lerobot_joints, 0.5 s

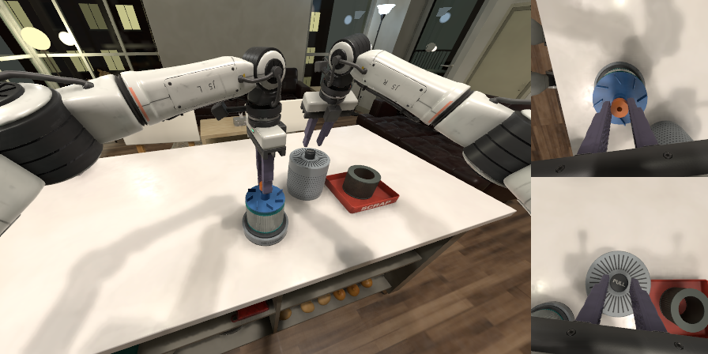R joints 97 27 -77 63 -103 89 31, 669 -209 208, 37 2 -93, 6 -100 0, 36. L joints 104 0 -90 61 -77 96 166, 507 -37 175, 0 -1 -100, 97 23 0, 28. Torso joints 373. Base. Head -5 38. Camera 156 -8 475, 78 -7 -62, -9 -100 0
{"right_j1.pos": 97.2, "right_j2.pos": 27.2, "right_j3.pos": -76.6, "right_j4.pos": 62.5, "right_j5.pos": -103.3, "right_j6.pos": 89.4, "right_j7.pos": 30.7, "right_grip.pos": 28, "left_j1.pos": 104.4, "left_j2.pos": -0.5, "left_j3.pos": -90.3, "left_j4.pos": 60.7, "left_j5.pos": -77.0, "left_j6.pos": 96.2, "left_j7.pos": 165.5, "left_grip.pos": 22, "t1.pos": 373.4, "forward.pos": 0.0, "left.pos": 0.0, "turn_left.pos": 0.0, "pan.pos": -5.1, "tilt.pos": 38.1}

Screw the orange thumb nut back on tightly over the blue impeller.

{"right_j1.pos": 97.2, "right_j2.pos": 27.2, "right_j3.pos": -76.6, "right_j4.pos": 62.5, "right_j5.pos": -103.3, "right_j6.pos": 89.4, "right_j7.pos": 30.7, "right_grip.pos": 28, "left_j1.pos": 103.9, "left_j2.pos": -0.5, "left_j3.pos": -90.6, "left_j4.pos": 61.0, "left_j5.pos": -77.2, "left_j6.pos": 95.8, "left_j7.pos": 165.7, "left_grip.pos": 16, "t1.pos": 373.4, "forward.pos": 0.0, "left.pos": 0.0, "turn_left.pos": 0.0, "pan.pos": -5.1, "tilt.pos": 38.0}
